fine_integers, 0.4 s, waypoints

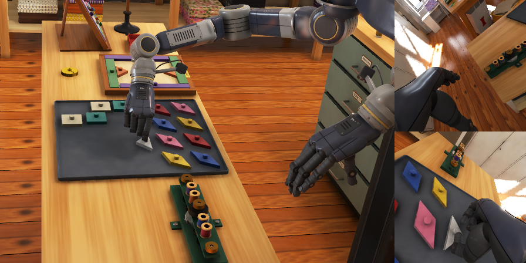R 556 -198 27, 1 6 -100, 18 98 6, 9, tips 18 30 106, 17 65 108, 6 44 74, -10 41 66, -21 39 59. L 335 348 251, 0 0 -100, -100 0 0, 96, tips 15 12 123, 21 -106 124, 4 -106 125, -13 -107 122, -28 -104 102. Base. Camera 812 1149 827, -25 -84 -49, -97 23 10
55614,-19849,2737,2767,31213,910,944,1785,2966,10607,1743,6470,10820,616,4350,7376,-987,4052,6553,-2112,3948,5914,33514,34756,25128,22197,-22184,-6,9600,1503,1200,12308,2111,-10567,12423,400,-10621,12530,-1255,-10690,12154,-2815,-10437,10222,0,0,0

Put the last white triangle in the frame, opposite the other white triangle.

55594,-19907,922,2773,31220,911,1004,1776,2959,10607,1710,6451,10814,661,4379,7381,-1029,4043,6515,-2082,3946,5910,33534,34761,25117,22205,-22188,2,9600,1503,1200,12308,2111,-10567,12423,400,-10621,12530,-1255,-10690,12154,-2815,-10437,10222,29,26,3
